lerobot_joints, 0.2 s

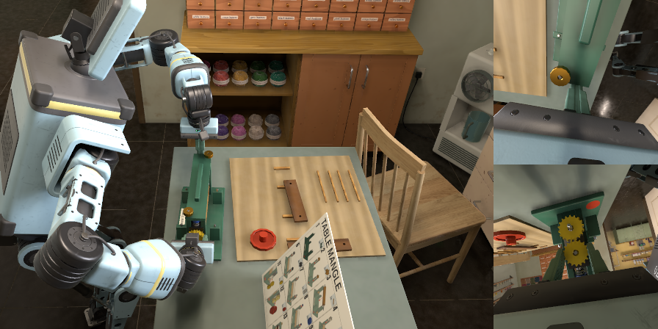R joints 82 115 -99 126 -17 42 63, 272 -374 103, 37 78 -51, -91 42 0, 42. L joints 121 -2 -92 93 -85 89 -19, 392 -96 166, 1 2 -100, -91 41 0, 0. Torso joints 419. Base. Camera 5 -1207 1128, 34 68 -65, 91 -42 4
{"right_j1.pos": 82.2, "right_j2.pos": 114.6, "right_j3.pos": -98.9, "right_j4.pos": 125.5, "right_j5.pos": -16.6, "right_j6.pos": 41.8, "right_j7.pos": 63.2, "right_grip.pos": 38, "left_j1.pos": 120.8, "left_j2.pos": -2.4, "left_j3.pos": -91.6, "left_j4.pos": 93.2, "left_j5.pos": -85.2, "left_j6.pos": 89.1, "left_j7.pos": -18.9, "left_grip.pos": 0, "t1.pos": 419.1, "forward.pos": 0.0, "left.pos": 0.0, "turn_left.pos": 0.0}

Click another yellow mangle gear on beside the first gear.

{"right_j1.pos": 82.2, "right_j2.pos": 114.1, "right_j3.pos": -98.9, "right_j4.pos": 126.2, "right_j5.pos": -16.4, "right_j6.pos": 40.9, "right_j7.pos": 63.3, "right_grip.pos": 29, "left_j1.pos": 120.5, "left_j2.pos": -2.3, "left_j3.pos": -91.4, "left_j4.pos": 93.4, "left_j5.pos": -85.2, "left_j6.pos": 88.2, "left_j7.pos": -19.1, "left_grip.pos": 0, "t1.pos": 419.1, "forward.pos": 0.1, "left.pos": 0.2, "turn_left.pos": 0.0}
